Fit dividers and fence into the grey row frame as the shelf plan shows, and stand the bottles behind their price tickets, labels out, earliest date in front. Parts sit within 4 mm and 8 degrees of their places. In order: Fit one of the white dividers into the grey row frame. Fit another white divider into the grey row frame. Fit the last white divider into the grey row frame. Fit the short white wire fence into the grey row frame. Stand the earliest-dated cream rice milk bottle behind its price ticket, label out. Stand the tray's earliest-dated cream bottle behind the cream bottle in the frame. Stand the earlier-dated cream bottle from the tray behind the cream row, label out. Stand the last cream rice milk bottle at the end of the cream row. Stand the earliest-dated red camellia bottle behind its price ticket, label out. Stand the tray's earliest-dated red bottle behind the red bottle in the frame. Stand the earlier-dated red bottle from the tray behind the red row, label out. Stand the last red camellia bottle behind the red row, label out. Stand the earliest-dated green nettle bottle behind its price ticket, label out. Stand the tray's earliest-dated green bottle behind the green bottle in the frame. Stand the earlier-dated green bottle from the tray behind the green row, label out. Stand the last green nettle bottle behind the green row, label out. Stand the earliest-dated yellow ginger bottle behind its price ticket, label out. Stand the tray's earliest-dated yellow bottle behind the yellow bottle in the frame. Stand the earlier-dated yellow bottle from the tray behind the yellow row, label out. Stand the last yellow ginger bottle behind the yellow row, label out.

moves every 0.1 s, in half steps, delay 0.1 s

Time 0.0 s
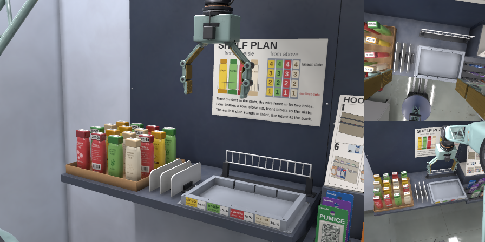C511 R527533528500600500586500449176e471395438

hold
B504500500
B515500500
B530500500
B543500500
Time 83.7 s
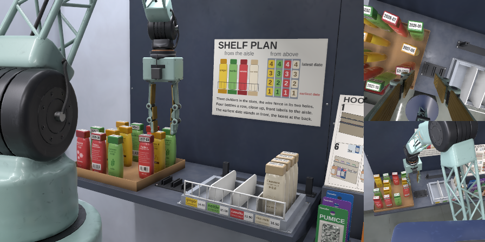C511 R479565566502600499592498462062e459396485

R442500527
R466500515
R485500507
hold
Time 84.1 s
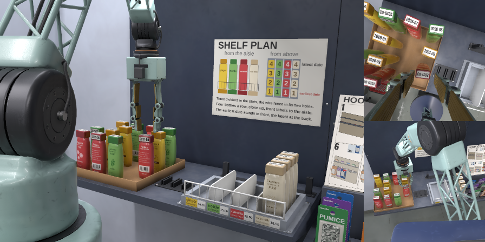C511 R469565570501600499592499462062e455397487

hold
hold
R501516502
R504530502
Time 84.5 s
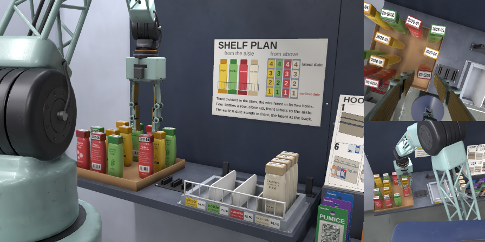C511 R470565570500600500592500462062e455398488

R503540503
R500536500500500500497
R500526500
R502512499
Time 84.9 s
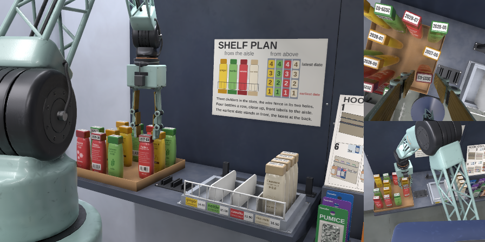C511 R470573570500600499592500462059e456402492

hold
hold
hold
R500500500500500500486
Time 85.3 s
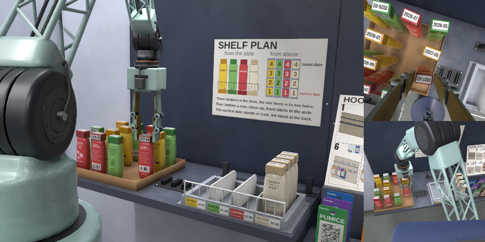C511 R470574570500600500592500462056e456402492

hold
hold
hold
R500500500500500500493
R500500500500500500504
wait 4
R500484500
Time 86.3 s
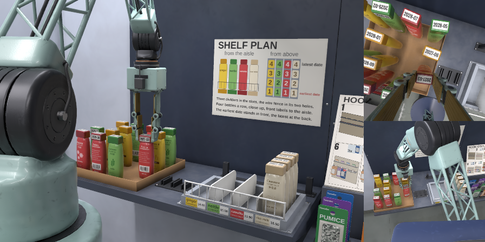C511 R470574570500600500592500462049e456402492

R500464500
R499432498
R503410497500502500500
R519408482500512500500
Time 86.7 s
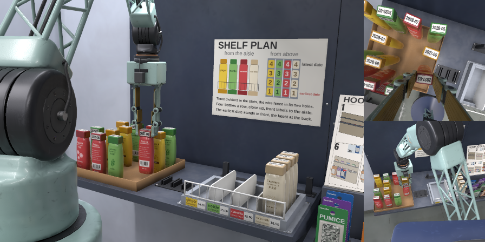C511 R470561570500600500592500461049e455396485

R537424469500526500500
R553456454501552502500
R560480448498576501500
R562496446497588500500
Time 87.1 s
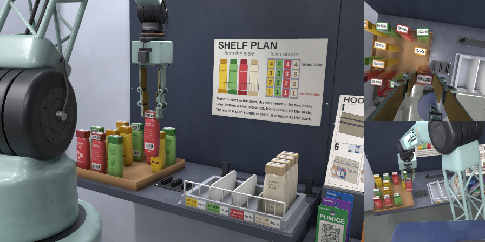C511 R479550562500600501577501436049e459388473

R559498449497588500500
R556500449496586498500
R557500450497588497500
R557500450499588498500
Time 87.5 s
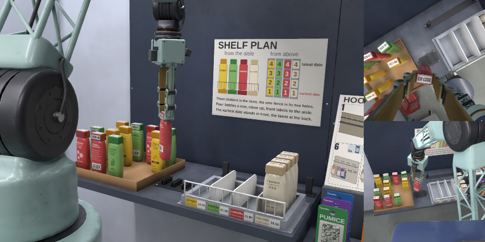C511 R493550550499600501512501401049e465386467

R556498449499586498500
R558500447497588500500
R557500450497588500500
R557500450497588500500
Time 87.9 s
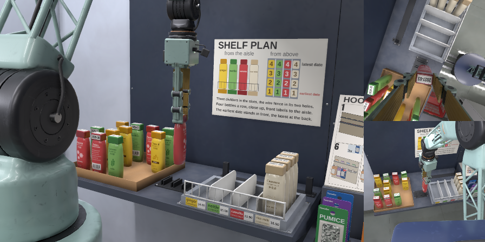C511 R506550538499600501447500415049e471384460

R557498450497588497500
R557498450497586497500
R556498449499586498500
R556500449499588498500
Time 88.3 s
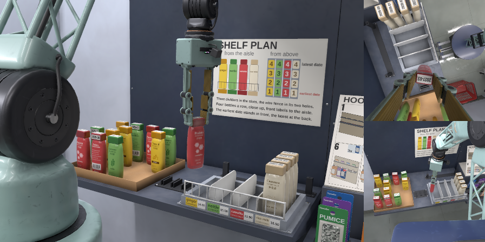C511 R518550527499600501406500466049e477382454

R556500449497588500500
R559500449496588498500
R562498446496584498500
R570498437499568498500
